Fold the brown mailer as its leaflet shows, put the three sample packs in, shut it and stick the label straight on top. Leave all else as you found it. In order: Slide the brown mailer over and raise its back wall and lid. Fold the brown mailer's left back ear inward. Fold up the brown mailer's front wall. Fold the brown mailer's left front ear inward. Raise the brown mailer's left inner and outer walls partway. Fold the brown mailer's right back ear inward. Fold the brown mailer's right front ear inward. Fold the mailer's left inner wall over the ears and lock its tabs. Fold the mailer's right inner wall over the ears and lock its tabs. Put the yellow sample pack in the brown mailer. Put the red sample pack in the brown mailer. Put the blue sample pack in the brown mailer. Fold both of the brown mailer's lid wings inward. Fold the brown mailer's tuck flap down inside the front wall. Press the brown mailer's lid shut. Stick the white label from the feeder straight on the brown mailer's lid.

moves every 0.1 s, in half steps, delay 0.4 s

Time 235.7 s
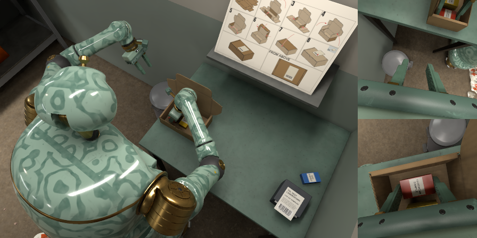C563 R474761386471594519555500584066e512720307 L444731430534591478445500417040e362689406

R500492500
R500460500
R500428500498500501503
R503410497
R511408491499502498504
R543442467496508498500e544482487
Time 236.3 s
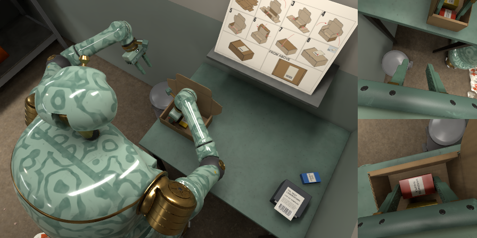C563 R474761386472594519556500583071e512720307 L444731430534591477445500417040e362689406

R573480441493514498500e557498450
R590498430493518498500e563498432
R593500427492518496504e563492426
R595502423492518496500e562488422
R599502422492520496500e560484416
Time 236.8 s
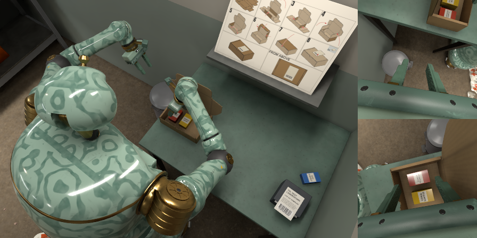C563 R478741383473594519558500581076e520714309 L444731430534591477445500417040e362689406

R600500424492520496500e551478415
R599500422491518495504e545472413
R596500425492518494500e539470415
R593500427493518495500e531470419
R594500432492518496500e526468426
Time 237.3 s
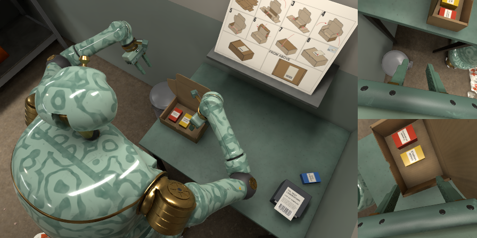C563 R504741363479596518571503570080e537712288 L444731430534591477445500417040e362689407

R596500437492518496504e520468434
R599500443493518495500e515468443
R600500448493518495500e513468453
R608500451493520495500e512470464
R612500453493520495505e509474474
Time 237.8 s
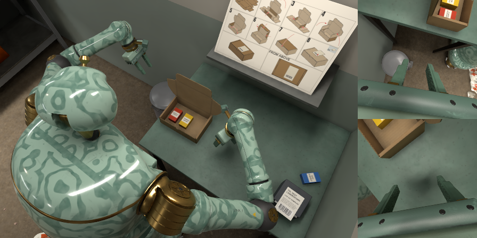C563 R530741343486598514583504556084e547704265 L444731430534591477445500417040e362689406

R615500453492520494500e507478484
R615500453492520494500e508482494
R615500453492518494500e508486504
R616498455493518495504e509490514
R615498456493520495500
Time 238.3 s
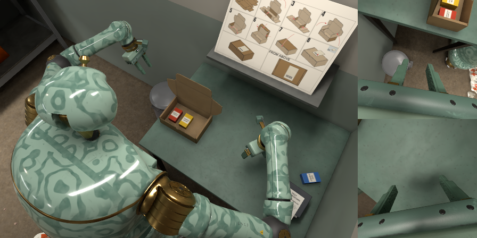C563 R560741329491599510592504540093e550696253 L444731430534591478445500417040e362689406

R615500456492520494500
R612500456492518494500
R598504462494518492500
R562526477495512494500
R524544491497504497503
